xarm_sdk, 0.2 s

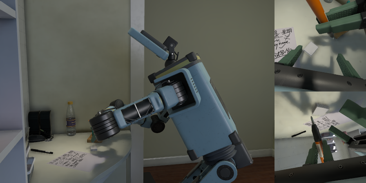R 545 82 119, 34 79 -50, -92 39 -1, 14. L 493 101 71, 61 -37 -71, -52 -85 0, 96. Base. Camera -94 1309 506, 30 -95 -13, -95 -30 0
right.set_servo_cartesian([544.7, 82.2, 118.7, -179.0, 59.7, -112.4])
right.set_gripper_position(108)
left.set_servo_cartesian([492.8, 100.9, 70.7, -179.7, -45.0, -31.5])
left.set_gripper_position(741)
base.move(0.0, 0.0, 0.0)

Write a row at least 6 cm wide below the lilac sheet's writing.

right.set_servo_cartesian([544.5, 82.6, 118.9, -179.0, 59.7, -112.4])
right.set_gripper_position(2)
left.set_servo_cartesian([492.6, 101.3, 70.8, -179.8, -45.1, -31.5])
base.move(-0.9, 2.1, 0.6)
